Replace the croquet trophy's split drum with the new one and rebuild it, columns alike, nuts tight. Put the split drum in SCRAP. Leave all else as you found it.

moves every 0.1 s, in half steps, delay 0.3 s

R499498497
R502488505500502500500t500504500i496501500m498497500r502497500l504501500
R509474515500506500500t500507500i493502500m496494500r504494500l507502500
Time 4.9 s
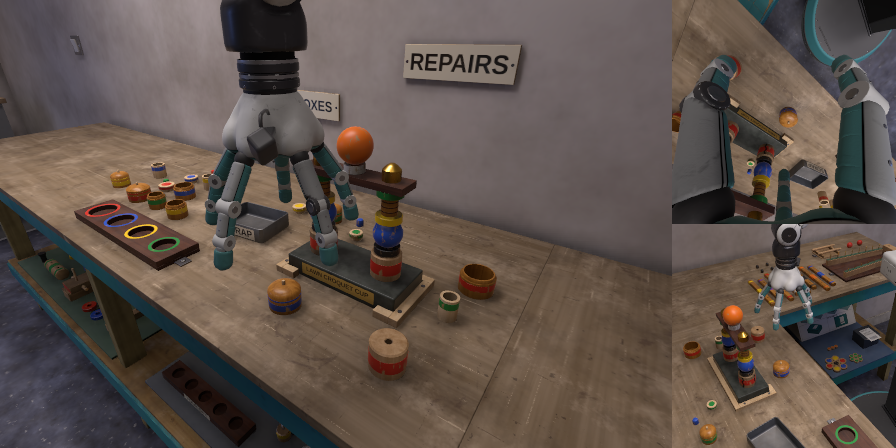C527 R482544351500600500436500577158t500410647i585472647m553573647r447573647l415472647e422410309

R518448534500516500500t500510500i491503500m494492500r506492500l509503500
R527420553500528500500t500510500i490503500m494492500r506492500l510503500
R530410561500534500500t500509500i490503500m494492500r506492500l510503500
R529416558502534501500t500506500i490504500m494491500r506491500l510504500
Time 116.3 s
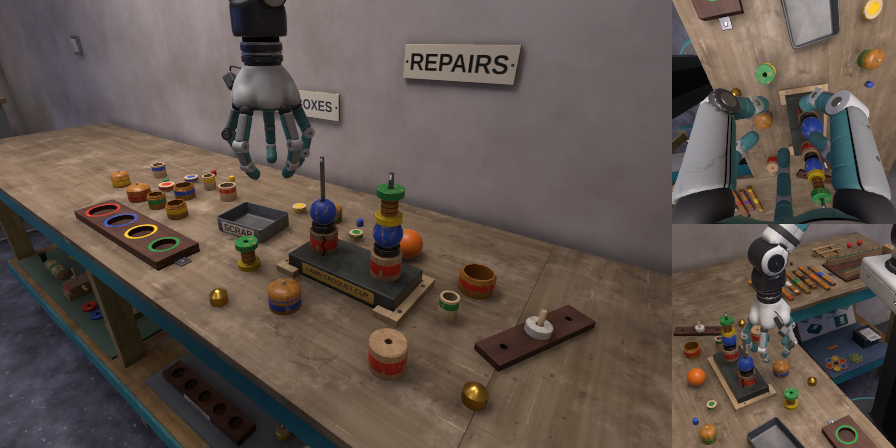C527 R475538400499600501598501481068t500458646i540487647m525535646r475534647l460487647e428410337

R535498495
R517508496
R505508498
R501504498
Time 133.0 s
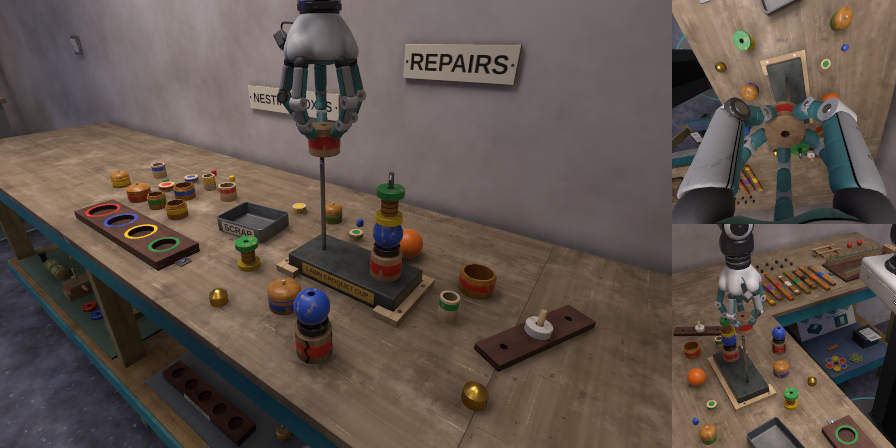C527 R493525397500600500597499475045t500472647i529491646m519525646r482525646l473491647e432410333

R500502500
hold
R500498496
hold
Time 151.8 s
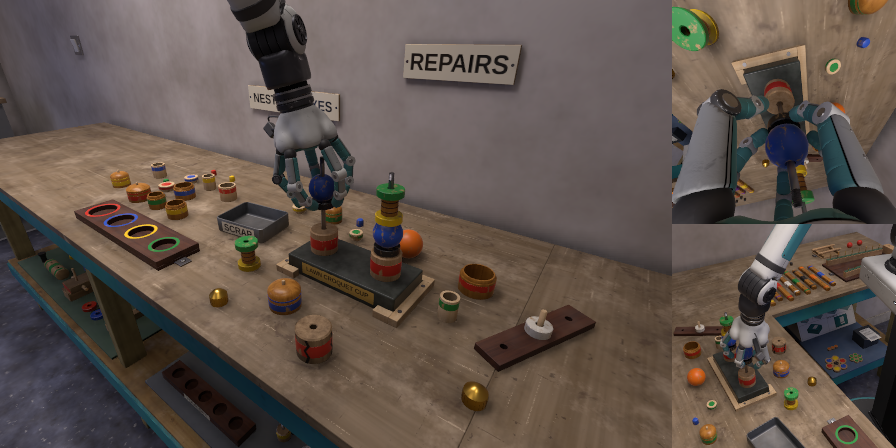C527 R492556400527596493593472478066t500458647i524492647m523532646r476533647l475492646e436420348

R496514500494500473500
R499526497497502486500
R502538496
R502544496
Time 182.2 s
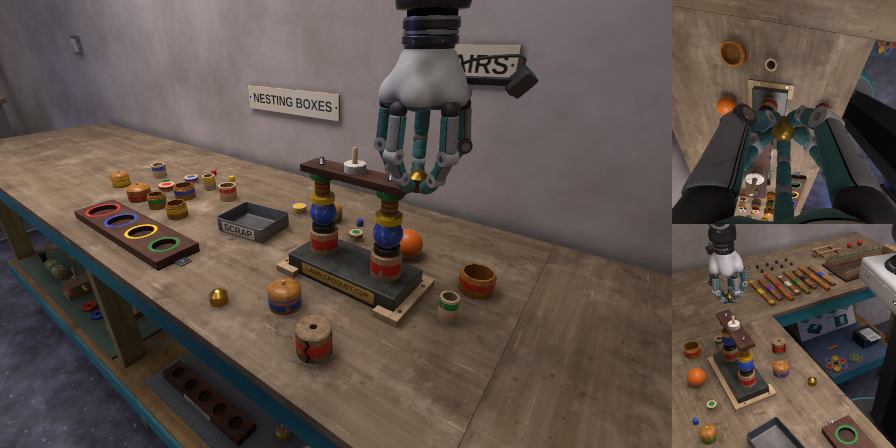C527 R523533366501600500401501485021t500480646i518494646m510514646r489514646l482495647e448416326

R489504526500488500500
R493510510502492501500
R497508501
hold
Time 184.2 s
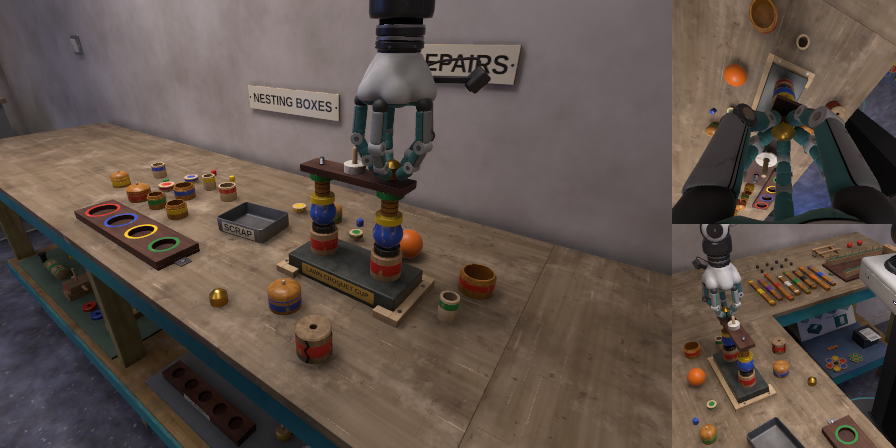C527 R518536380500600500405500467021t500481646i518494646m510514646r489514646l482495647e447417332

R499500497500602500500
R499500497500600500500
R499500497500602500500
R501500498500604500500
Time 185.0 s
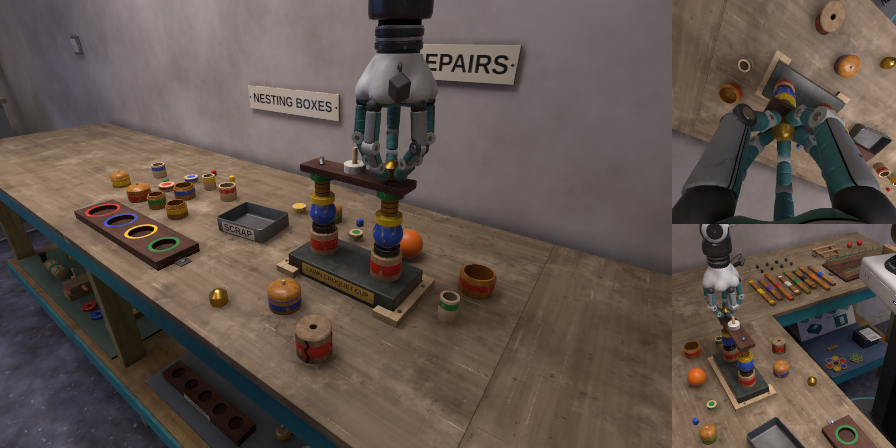C527 R519536380501600499461501592021t500481646i518494646m511514646r490514646l482495646e447418333

R501500498500606500500
R499500497500606500500
R499500497500606500500
R499500497500606500500
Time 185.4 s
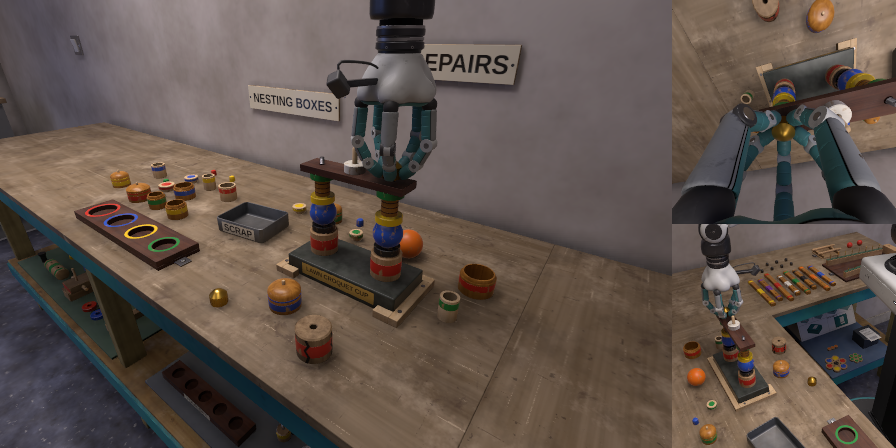C527 R519536380500600499538501592021t500480646i518494646m511514646r490514646l482495646e447418333

R500500496500606500500
R500500496500606500500
R499500497501606498500
R499500497501606498500
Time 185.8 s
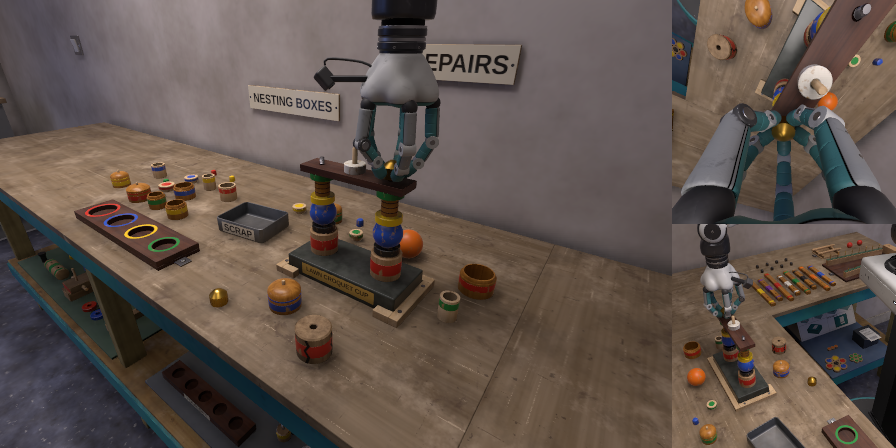C527 R519536380499600499593501537021t500480646i518494646m511514646r490514646l482495646e448418333

R499500497500606500500
R499500497500608500500
R499500497500608500500
R499500497501606498500
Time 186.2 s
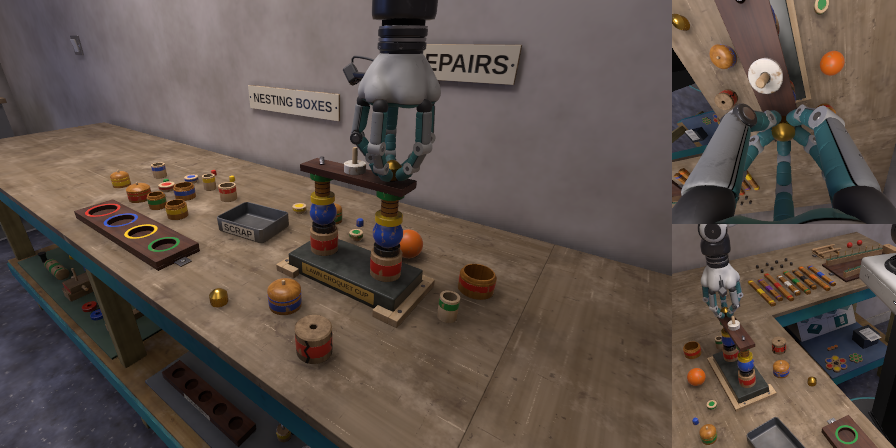C527 R519536380499600499592500460021t500480646i518494646m511514646r490514646l482495646e448418333

R499500497501606498500
R499500497500606500500t500515491i479507487m488483488r512483487l523506486
R499500497500606500500
R499500497500606500500
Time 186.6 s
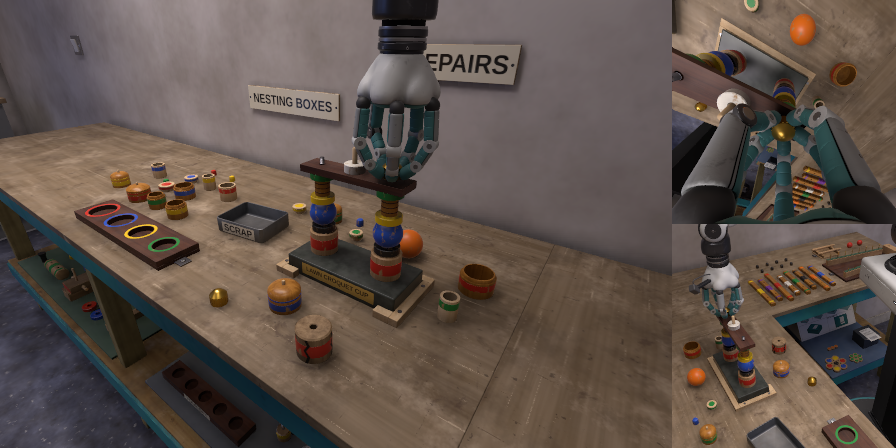C527 R519536380499600500535500406021t500480646i518494646m511514646r490514646l482495646e448418333

R499500497501606498500
R499500497501590498500
R499500497500550500500
hold
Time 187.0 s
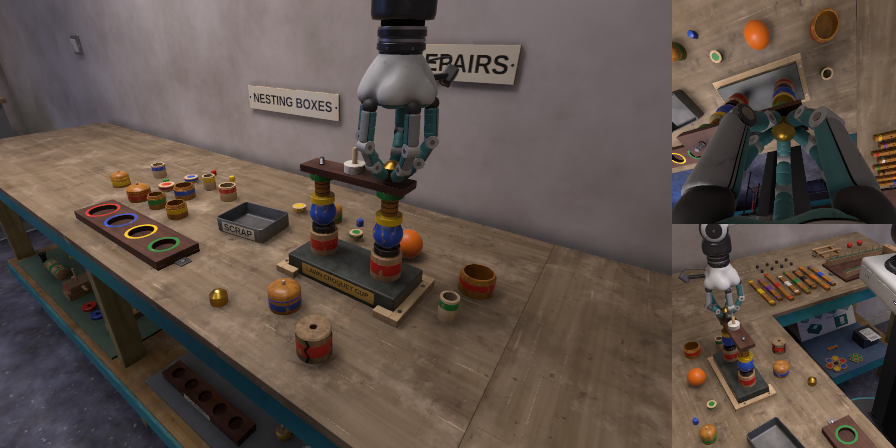C527 R519537380499600501457500409021t500481646i518495646m510515646r489514646l482494646e448418332

hold
R499498497500500500500
hold
hold
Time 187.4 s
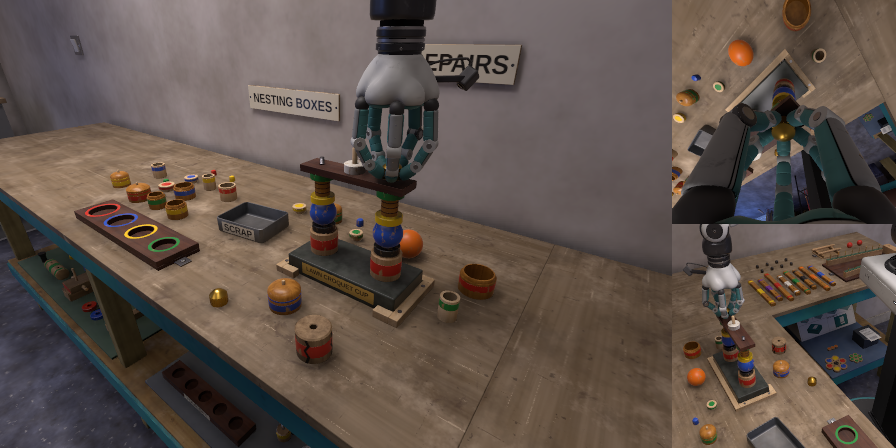C527 R518537380500600501431500428020t500480646i518495646m510514646r489514646l482494646e447418332

hold
Rt500515492i479505488m490483488r512484488l521507487
R499500497500498500500t500507496i490503495m495491495r506492495l511504494
Rt500499500i499500500m499500500r500499500l501500500
R499500497500498500500i501500500m500501500r500501500l499500500
R499502497500490500500r500501500
R499502497500454500500t500500499i501500499m501500499r500501499l500500499
R499500497500416500500t500499499m501501499r499501499l499500499
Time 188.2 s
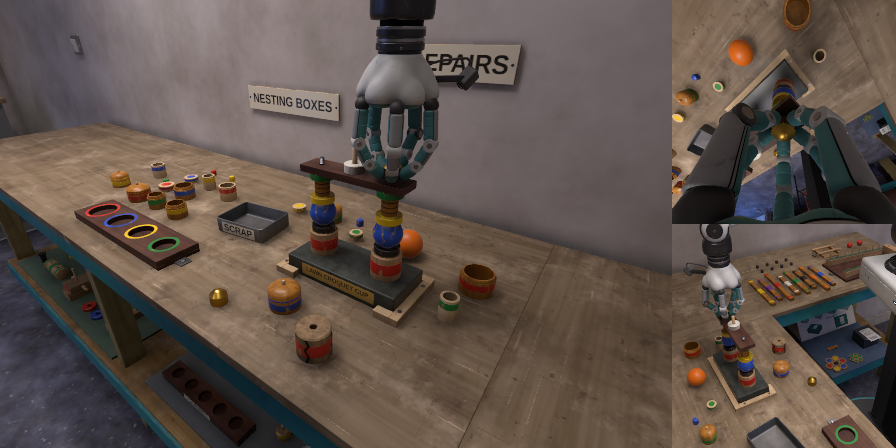C527 R518536380500600500431500427022t500479646i519494647m511515646r489514646l482494647e447418332

R499498497500398500500t500496500i503498500m503503500r498503500l497499500
R501496498500394500500i503498500m503503500r498503500l497499500
R501498498502394501500t500498500m502502500r499502500
R499498497502394501500i502499500m502502500r499502500l497499500
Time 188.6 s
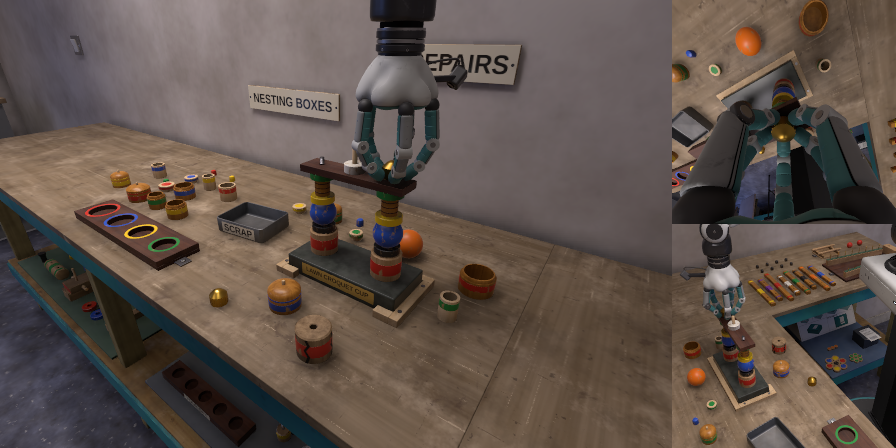C527 R518537380500600500459500409026t500478646i521494646m511517646r488516646l480493647e447418332

R499498497500394500500t500501500l498500500
R499496497500394500500t500500501r499502501
R499498497500394500500
R501498498500394500500m500500501
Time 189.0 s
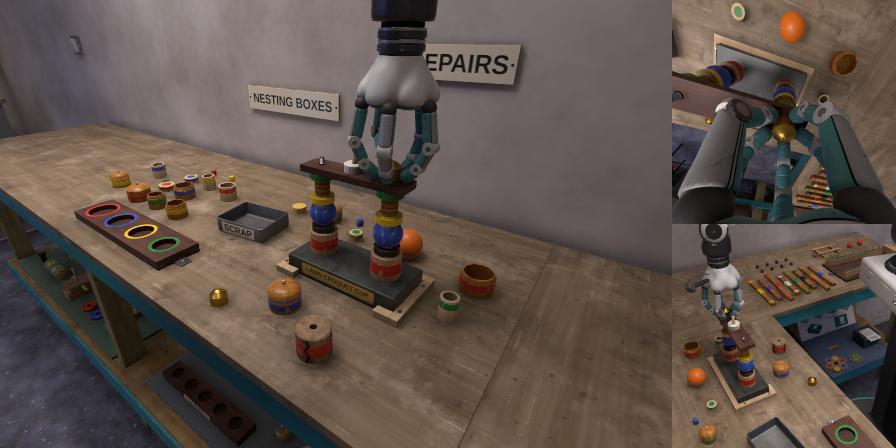C527 R519537380499600500537501407032t500475646i523492646m514519646r486518646l477492647e448418332

R500498500499394502500
R498498499499394502500
R499498497500394500500
R499496497502394501500
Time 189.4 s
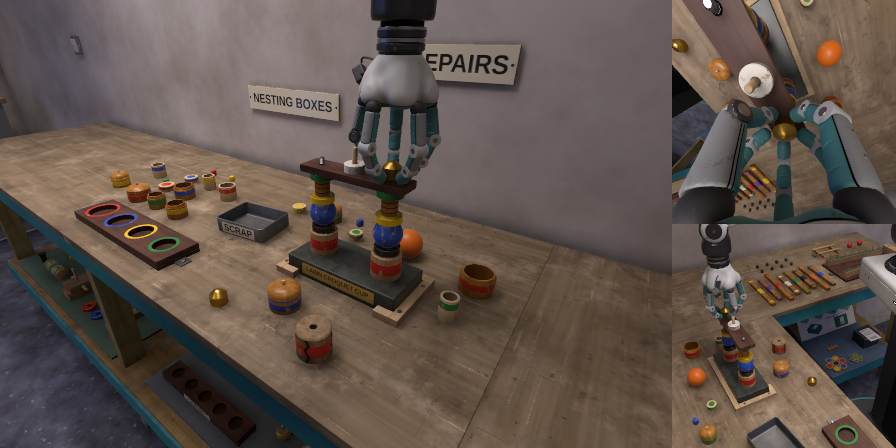C527 R519537379499600499592500461034t500475647i524492646m515520646r485520647l476492647e448418333

R499496497502396501500
R499498497500396500500
R499498497500394500500
R499498497500394500500
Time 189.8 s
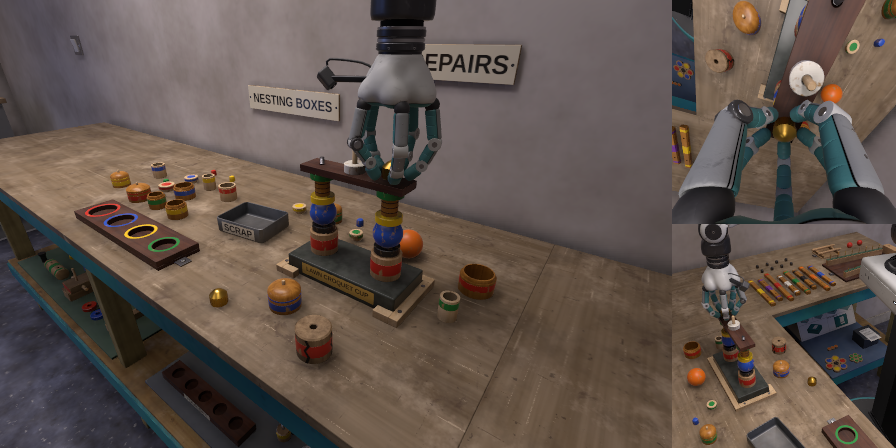C527 R518537380499600499592501539034t500475647i524492646m515520647r485520647l476492647e448418333

R501498498500394500500
R499498497500394500500
R499498497500394500500
R499498497500394500500
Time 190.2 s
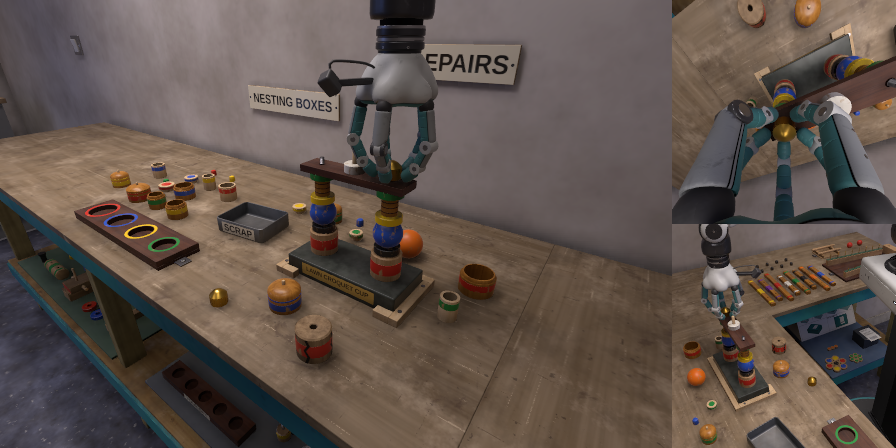C527 R519536380500600499537501593034t500475647i524492646m515520647r485520647l476492647e447418333

R498498499500394500500
R498498499500394500500
R499498497500394500500
R499498497500396500500
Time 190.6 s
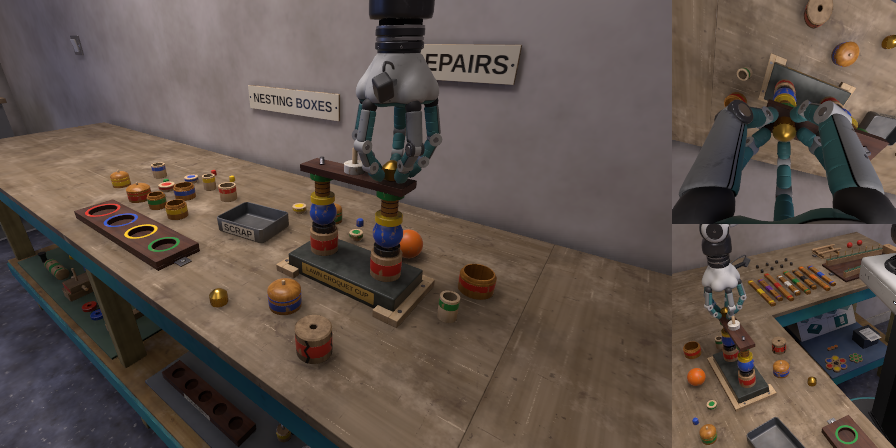C527 R519536380501600499459501591034t500475647i524492646m515520647r485520647l476492647e447418333

R501498498500396500500
R501498498500394500500
R499498497500394500500
R499498497500422500500
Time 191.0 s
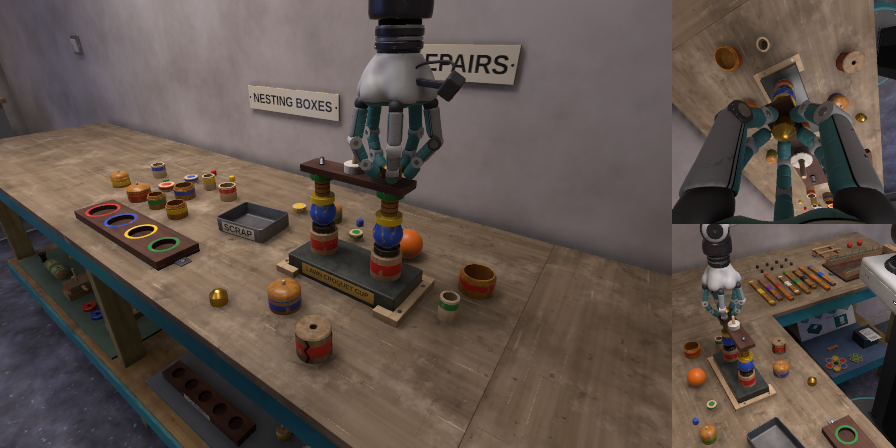C527 R519536380501600500406501535034t500475647i524492646m515520647r485520647l476492647e447418332

R499498497500464500500
hold
hold
R499498497502504501500t500502500i498501500m498498500r502498500l502501500
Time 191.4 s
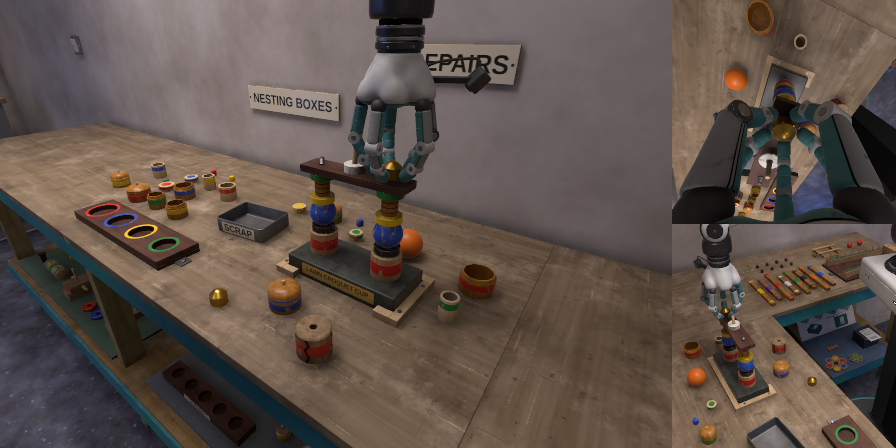C527 R519536380501600500406501465034t500475647i524492646m515520647r485520647l476492647e447418332

Rt500505500i495501500m497495500r503496500l505502500
R499498497500504500500t500505500m497495500
R499498497500512500500t500505500i495501500m496495500r503495500l505501500
R499498497500548500500t500505500i495502500m496495500r503495500l506501500
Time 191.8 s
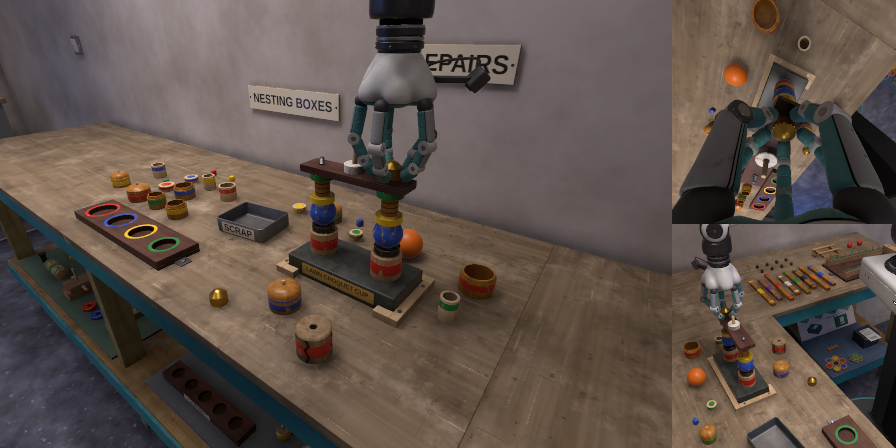C527 R519536380501600500407501462034t500475647i524492646m515520647r485520647l476492647e447418332

R499498497500584500500t500501500i495502500m499499499r501499500l506501500
R499500497500602500500t500503498i497501498m496496497r503496497l504501498
R499500497500606500500t500507496i492503495m493491494r506491494l509503494
R499500497500606500500t500511494i487505492m489486491r509486491l514504491
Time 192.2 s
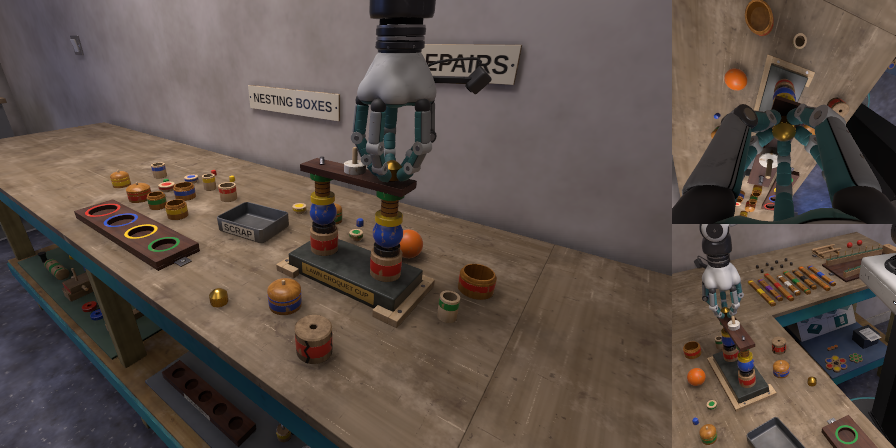C527 R519536380501600500402501478024t500480647i519493647m512516648r488516648l481494647e447418332

R499498497500606500500t500511494i485505492m488485490r509486491l516505491
R499498497500606500500i486505492m489486490
R501498498500606500500
R501498498500604500500
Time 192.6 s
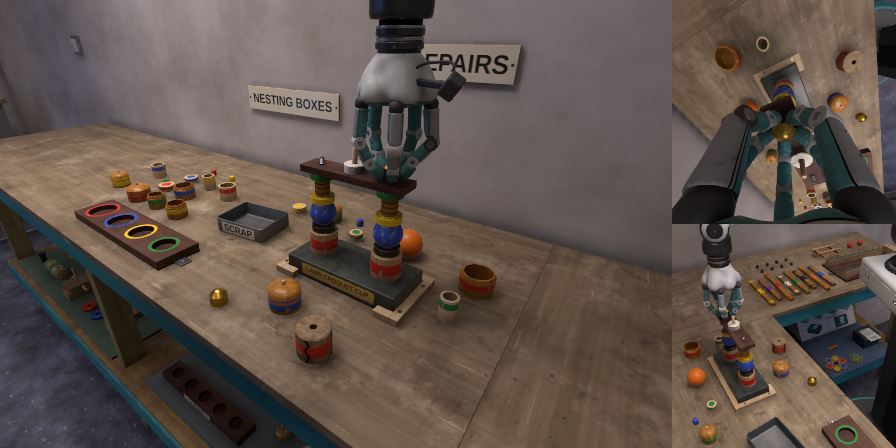C527 R519536380501600500415501553022t500481646i518494646m512515647r489516647l482495647e447418332

R499498497500604500500m489487491
R499498497500606500500
R499498497500606500500
R499498497500606500500
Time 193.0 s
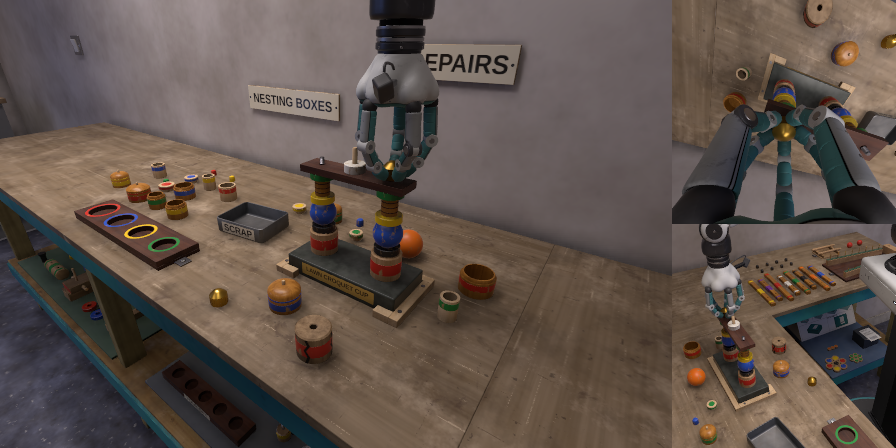C527 R519536380500600499478501597021t500481646i518493646m512514647r489515646l482495647e447418333

R499498497500606500500
R499498497500606500500
R499498497500606500500
R499498497500606500500
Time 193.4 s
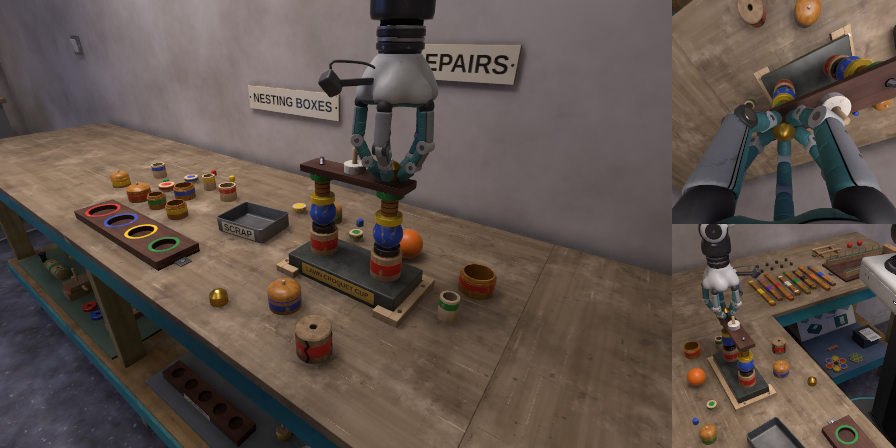C527 R519536380500600499554501584021t500481646i517494646m511515647r489515646l482495647e447418333

R499498497500606500500
R499498497500604500500
R499498497500604500500
R499498497500606500500
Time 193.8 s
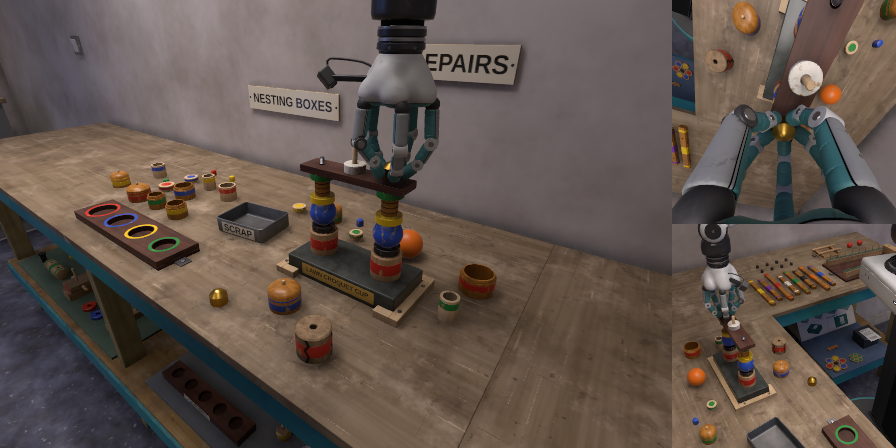C527 R519536380499600499598501520021t500481646i517494646m511515647r489515646l482495647e448418333

R499498497500606500500
R499498497500606500500
R499498497500606500500i487506492m488487491r508486492l516504491
R499498497500606500500
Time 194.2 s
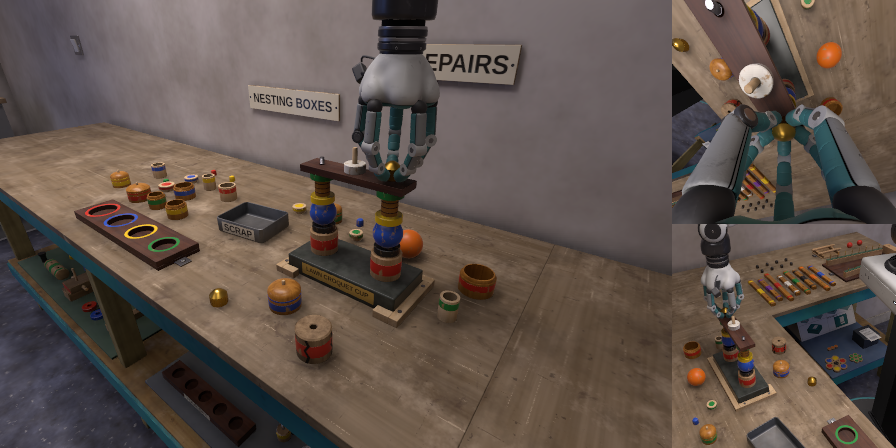C527 R519537380499600500583501445021t500481646i517494646m511515647r489515646l482495647e448418333

R499498497500606500500
R499498497500606500500
R499498497498604499500
R499498497498604499500
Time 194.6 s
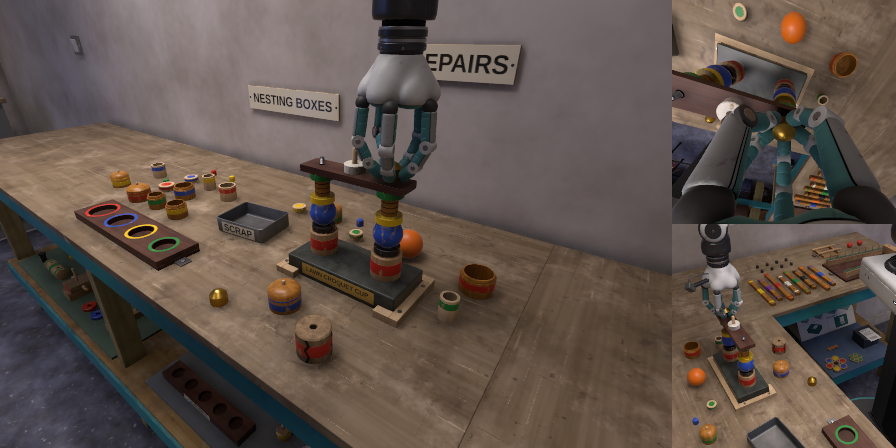C527 R519537380499600500519501402021t500481646i517494646m511515647r489515647l482494647e448418332

R499498497501578498500
R499498497501536498500
hold
hold
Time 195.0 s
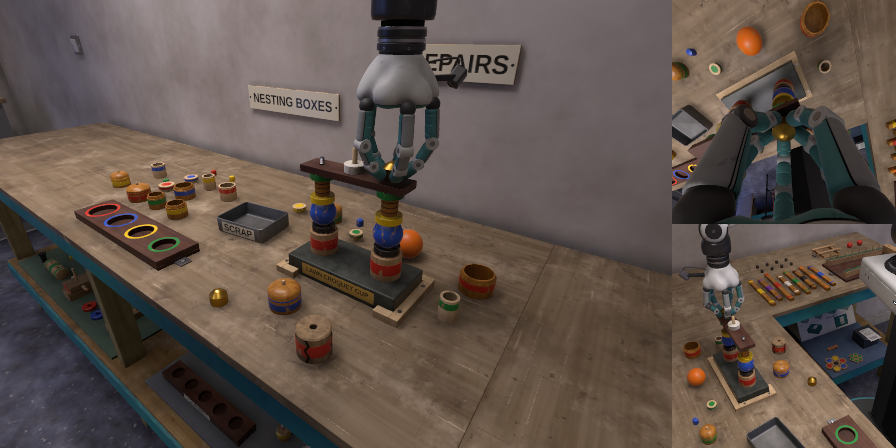C527 R519537380500600500444500417021t500481646i517494646m511515647r489515647l482494647e448418333

Rt500507496i490504495m492491494r506490494l511503494
R499498497500498500500t500502499i497501499m498497499r502497499l503501499
Rt500499500i501500500m500501500r500501500l499500500
R499498497500490500500r500501500
R499498497502454501500i501500499m500501499r500501499
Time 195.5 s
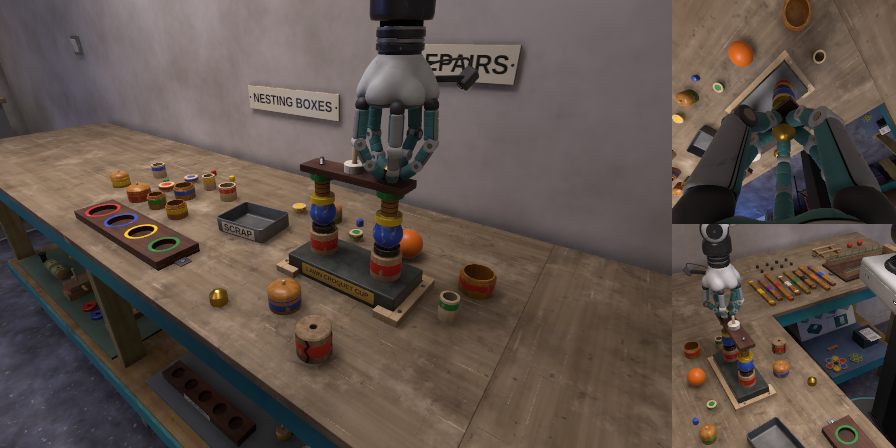C527 R519537380500600500431500427021t500481646i518494646m511515647r489515647l482494647e447418332

R499498497502416501500t500499499m501501499r500501499l499500499
R499498497500398500500t500497500i503498500m503502500r498503500l497499500
R499498497500394500500t500494500i505498500m505505500r497505500l495499500
R499498497500394500500i505498500m504504500r497504500
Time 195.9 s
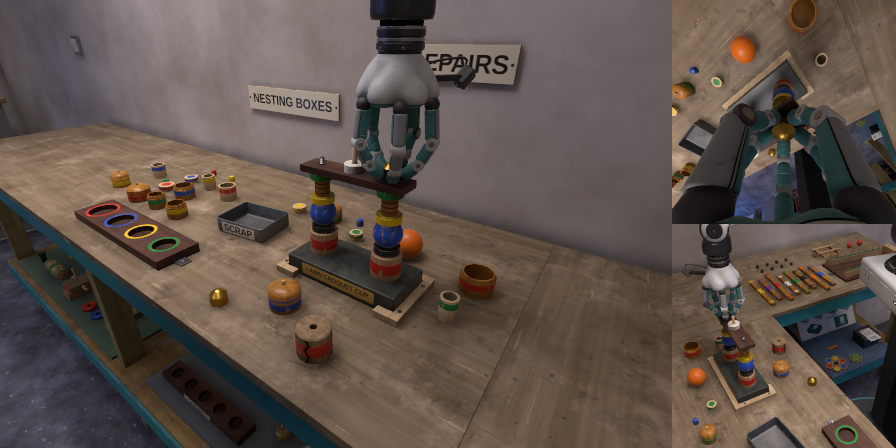C527 R519536380500600501443500418025t500479647i520494646m511517647r488517647l480493647e447418332

R501498498500394500500t500498500i503499501m502502500r499502500
R501498498500394500500l499500500
R499498497502394501500m499500500
R498498499502394501500i499500500
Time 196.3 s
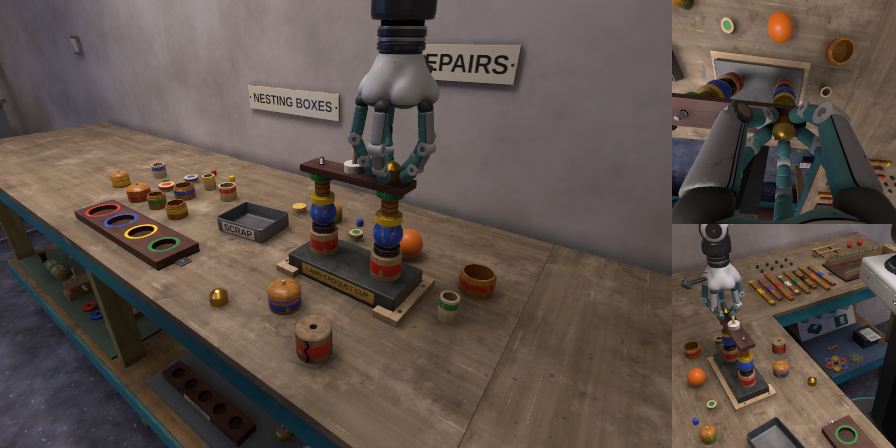C527 R519536380499600500518500402035t500474647i524492646m515521647r485520647l476492647e448418332

R499498497500396500500
R499498497500396500500
R499498497500394500500
R499498497500394500500
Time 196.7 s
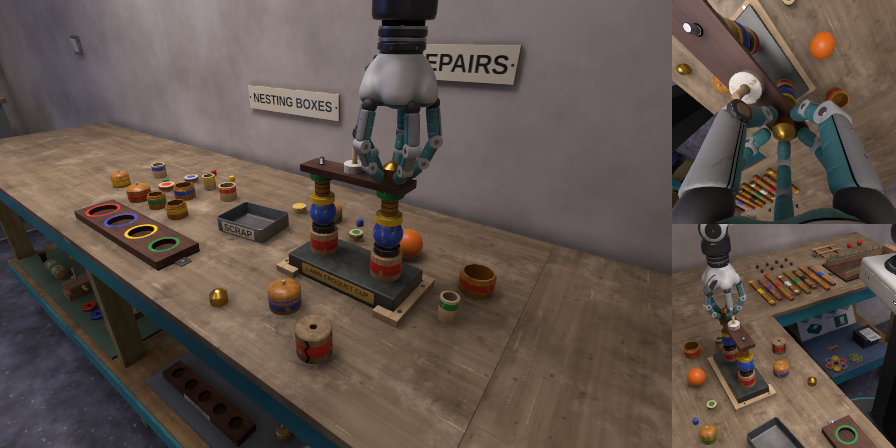C527 R519536380499600500583501444036t500474646i525492647m515521647r485521647l475492647e448418333

R499498497500394500500
R498498499500394500500
R498498499500394500500
R499498497500394500500
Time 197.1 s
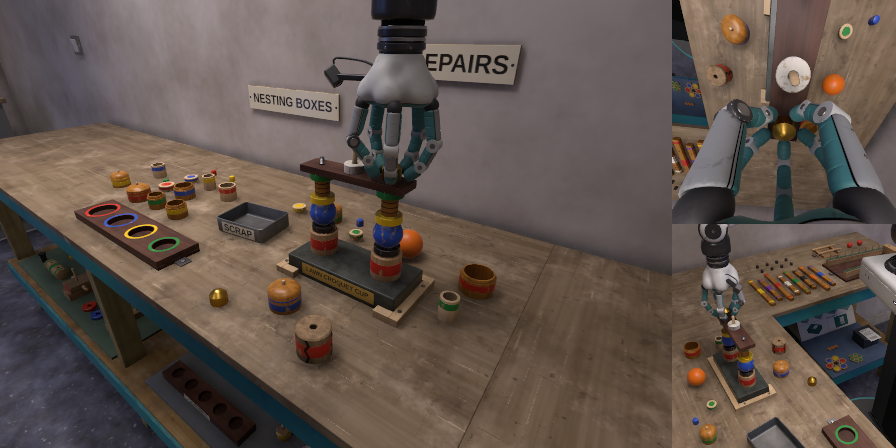C527 R519536380499600499598501520036t500474646i524492647m515521647r485521647l475492647e448418333

R499498497500394500500
R499500497500394500500
R499500497500394500500
R499498497500396500500
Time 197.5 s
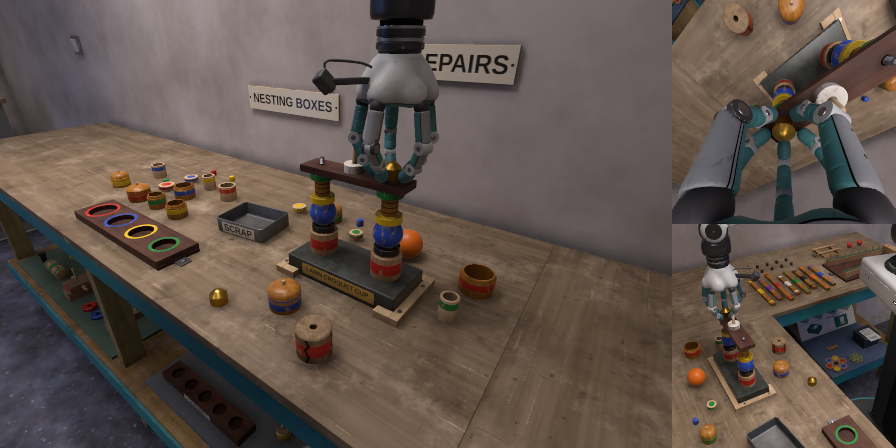C527 R519536380500600499554501584036t500474646i524492647m515521647r485521647l475492647e447418333

R501498498500396500500
R499498497500394500500
R499498497500394500500
R499498497500394500500
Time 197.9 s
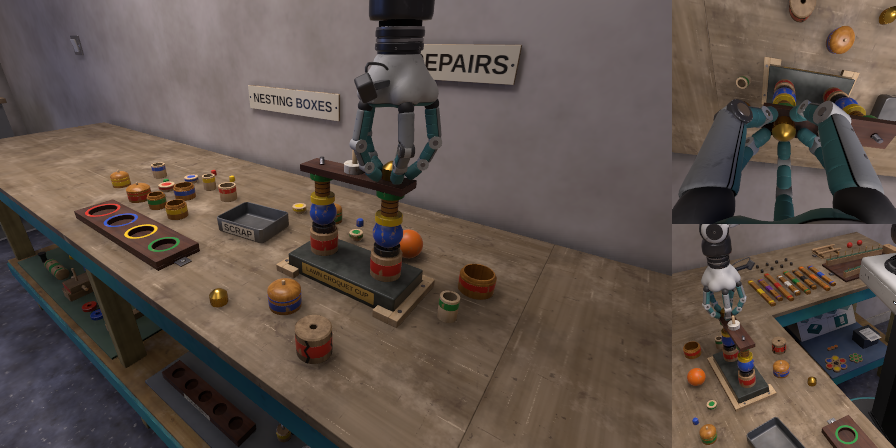C527 R519537380501600499479501598036t500474646i524492647m515521647r485521647l475492647e447418333

R499498497500394500500
R499498497500394500500
R499498497500394500500
R499498497500396500500
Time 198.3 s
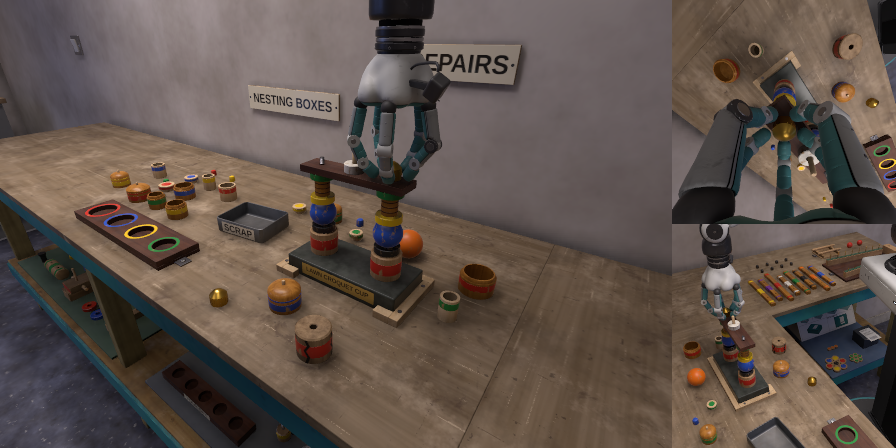C527 R519536380501600500415501553036t500474646i524492647m515521647r485521647l475492647e447418333

R499498497500422500500
R499498497500464500500
hold
hold
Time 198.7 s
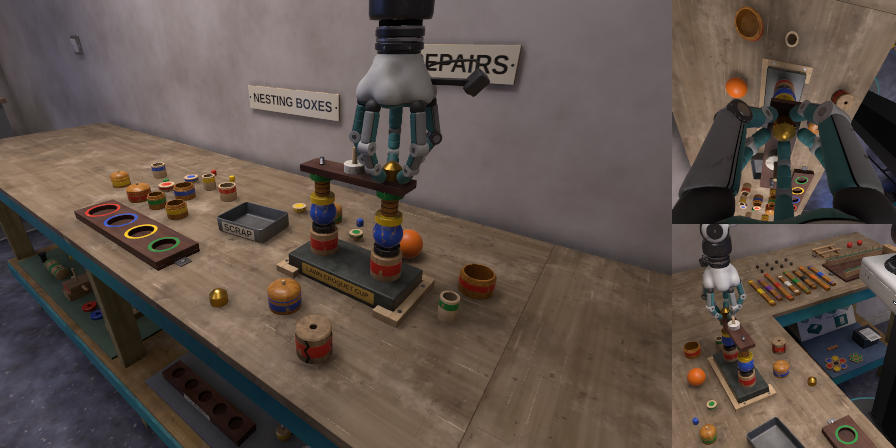C527 R519536380501600500403501477036t500474646i524492647m515521647r485521647l475492647e447418332

R499498497502502501500t500502500i497501500m498497500r501498500l503501500
R499500497502504501500t500505500i495502500m497495500r503496500l506501500
R499500497500506500500i495502500r503496500
R499498497500512500500t500505500i494502500m496495500r503496500l506502500
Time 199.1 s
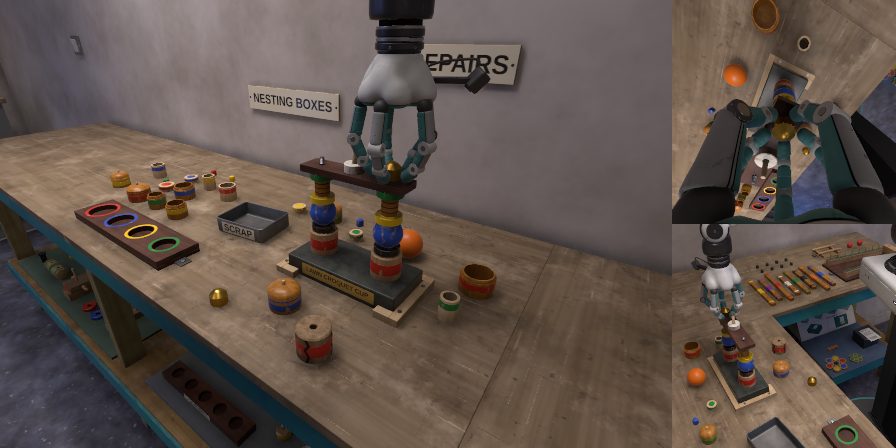C527 R519536380501600500408501461036t500474646i524492647m515521647r485521647l475492647e447418332

R499498497500546500500t500505500i494502499m496495499r503495499l506502499
R499498497500584500500t500505500i499501499m499499499r503495500l504501499
R499498497500602500500t500502499i496502498m497496498r502497499l505501498
R499498497500606500500t500506496i490504494m493491494r505492495l511503494
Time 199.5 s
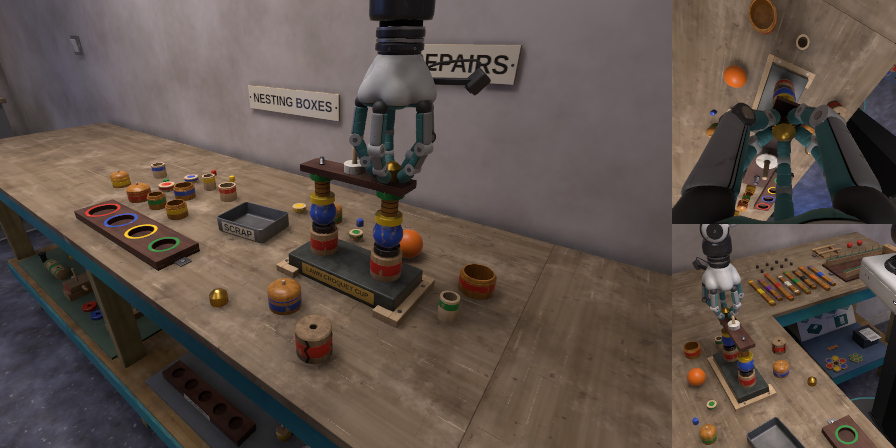C527 R519537380500600500406501466026t500479647i520493647m512517647r488517647l480493647e447418332

R499500497500606500500t500510494i484506491m490486491r509488491l516505491
R499498497500606500500t500511494i483506491m489486490r509487490l517505490
R499498497500606500500
R501498498500606500500i485506492r509487492
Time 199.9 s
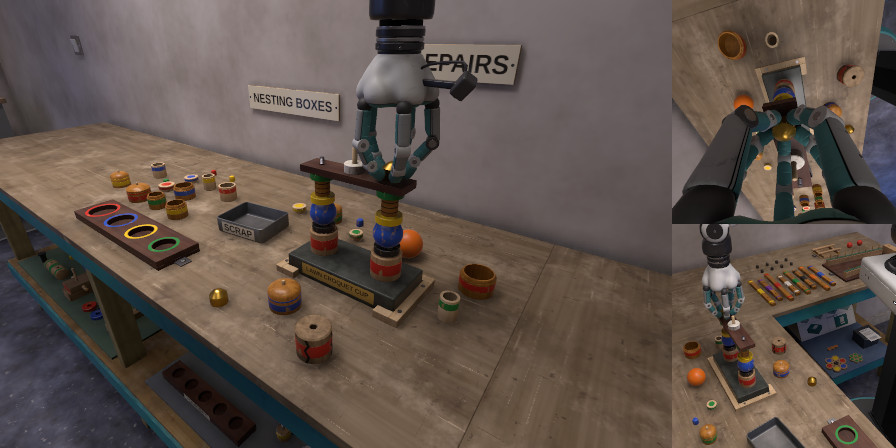C527 R519536380501600500406501535023t500481647i518494647m512516647r489516647l481494647e447418332

R501496498500606500500m490487491
R499498497500604500500
R499498497500604500500
R499498497500606500500
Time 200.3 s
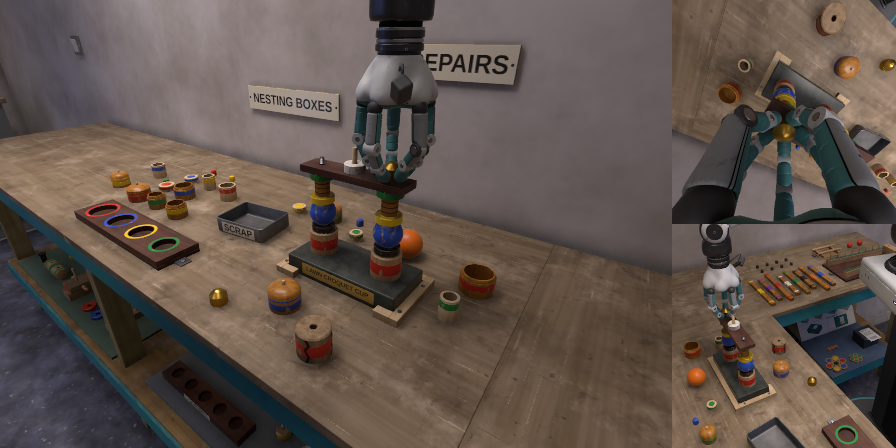C527 R519537380500600499459501591021t500481646i517494647m511515647r489515646l482495647e447418333

R499498497500606500500
R499498497500606500500
R499498497500606500500
R499498497500606500500
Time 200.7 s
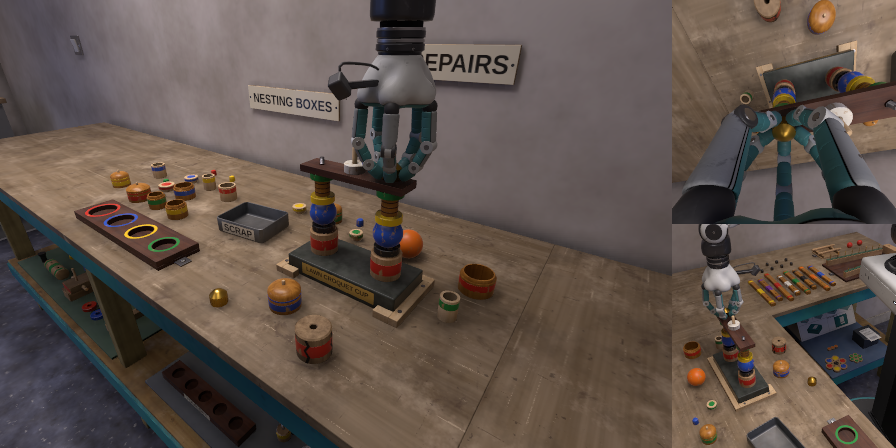C527 R519537380500600499536501593021t500481646i518494647m511515647r489515646l482495647e448418333

R499498497500606500500
R499498497500606500500
R499498497500606500500
R499498497500606500500
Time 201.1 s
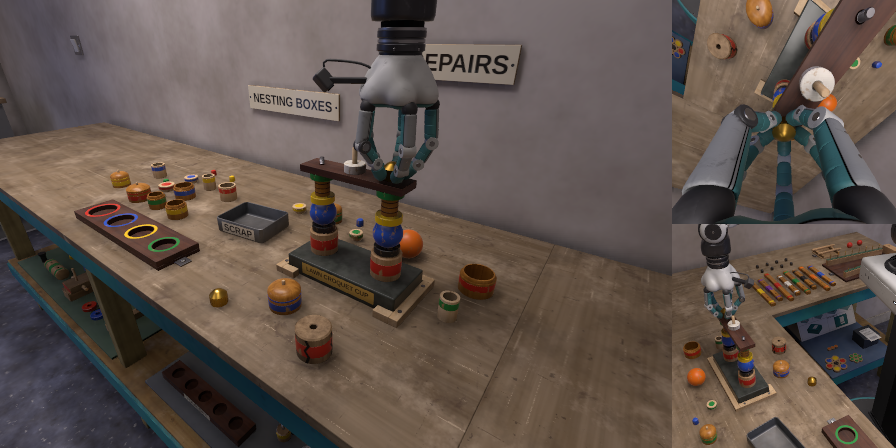C527 R519537380499600499592501539021t500481646i518494647m511515647r489515646l482495647e448418333

R499498497500604500500
R499498497500604500500l517503491
R499498497500606500500
R499498497500606500500
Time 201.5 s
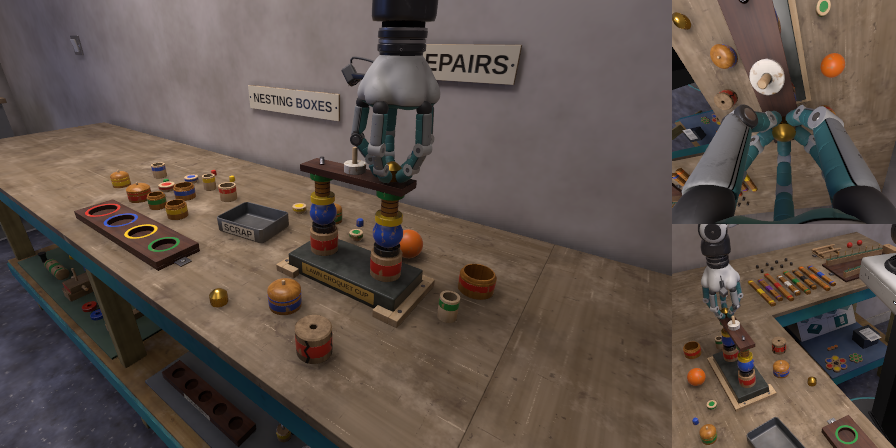C527 R519537380499600500592501462021t500481646i518494647m511515647r489515646l482495647e448418333

R499498497500606500500
R499498497500606500500
R499498497498606499500
R499498497498606499500
